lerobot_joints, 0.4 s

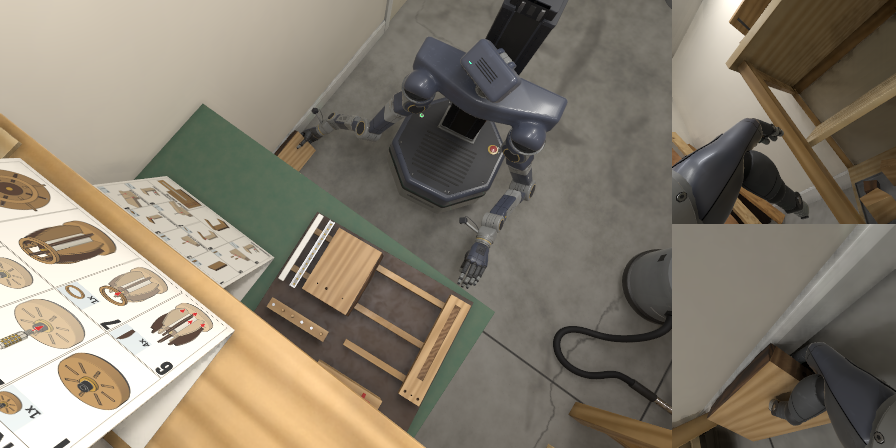R joints 63 33 86 26 31 -47 3, 271 -676 65, 96 -25 -13, -26 -60 -76, 27, tips 15 21 125, 21 62 126, 4 62 126, -12 63 122, -27 67 109. L joints 76 27 -79 113 -5 -28 31, 579 249 484, 82 0 -58, -58 0 -82, 96, tips 15 12 123, 21 -106 124, 4 -106 125, -13 -107 122, -28 -104 102. Torso joints 16. Base. Camera 975 -68 2103, -21 -11 -97, -48 88 0
{"right_j1.pos": 63.3, "right_j2.pos": 32.5, "right_j3.pos": 86.0, "right_j4.pos": 26.2, "right_j5.pos": 30.8, "right_j6.pos": -47.3, "right_j7.pos": 2.8, "right_grip.pos": 28, "right_thumb_x.pos": 15.2, "right_thumb_y.pos": 20.7, "right_thumb_z.pos": 124.8, "right_index_x.pos": 21.0, "right_index_y.pos": 62.4, "right_index_z.pos": 125.8, "right_middle_x.pos": 4.1, "right_middle_y.pos": 62.5, "right_middle_z.pos": 125.7, "right_ring_x.pos": -12.4, "right_ring_y.pos": 63.0, "right_ring_z.pos": 122.0, "right_little_x.pos": -27.2, "right_little_y.pos": 67.1, "right_little_z.pos": 109.4, "left_j1.pos": 76.5, "left_j2.pos": 26.9, "left_j3.pos": -79.5, "left_j4.pos": 113.2, "left_j5.pos": -5.1, "left_j6.pos": -27.6, "left_j7.pos": 30.9, "left_grip.pos": 100, "left_thumb_x.pos": 15.0, "left_thumb_y.pos": 12.0, "left_thumb_z.pos": 123.1, "left_index_x.pos": 21.1, "left_index_y.pos": -105.7, "left_index_z.pos": 124.2, "left_middle_x.pos": 4.0, "left_middle_y.pos": -106.2, "left_middle_z.pos": 125.3, "left_ring_x.pos": -12.5, "left_ring_y.pos": -106.9, "left_ring_z.pos": 121.5, "left_little_x.pos": -28.1, "left_little_y.pos": -104.4, "left_little_z.pos": 102.2, "t1.pos": 15.7, "forward.pos": 0.0, "left.pos": 0.0, "turn_left.pos": 0.0}

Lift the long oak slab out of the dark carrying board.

{"right_j1.pos": 63.2, "right_j2.pos": 32.5, "right_j3.pos": 86.0, "right_j4.pos": 26.2, "right_j5.pos": 30.8, "right_j6.pos": -47.4, "right_j7.pos": 2.9, "right_grip.pos": 8, "right_thumb_x.pos": 19.5, "right_thumb_y.pos": 63.1, "right_thumb_z.pos": 108.0, "right_index_x.pos": 20.0, "right_index_y.pos": 41.6, "right_index_z.pos": 117.0, "right_middle_x.pos": 4.1, "right_middle_y.pos": 52.6, "right_middle_z.pos": 120.4, "right_ring_x.pos": -12.5, "right_ring_y.pos": 57.7, "right_ring_z.pos": 120.6, "right_little_x.pos": -27.2, "right_little_y.pos": 58.8, "right_little_z.pos": 109.4, "left_j1.pos": 76.5, "left_j2.pos": 27.1, "left_j3.pos": -79.4, "left_j4.pos": 113.2, "left_j5.pos": -5.0, "left_j6.pos": -27.6, "left_j7.pos": 30.9, "left_grip.pos": 100, "left_thumb_x.pos": 15.0, "left_thumb_y.pos": 11.9, "left_thumb_z.pos": 123.1, "left_index_x.pos": 21.1, "left_index_y.pos": -105.6, "left_index_z.pos": 124.2, "left_middle_x.pos": 4.0, "left_middle_y.pos": -106.2, "left_middle_z.pos": 125.3, "left_ring_x.pos": -12.6, "left_ring_y.pos": -106.9, "left_ring_z.pos": 121.5, "left_little_x.pos": -28.2, "left_little_y.pos": -104.4, "left_little_z.pos": 102.2, "t1.pos": 15.8, "forward.pos": 0.2, "left.pos": -0.1, "turn_left.pos": 0.0}
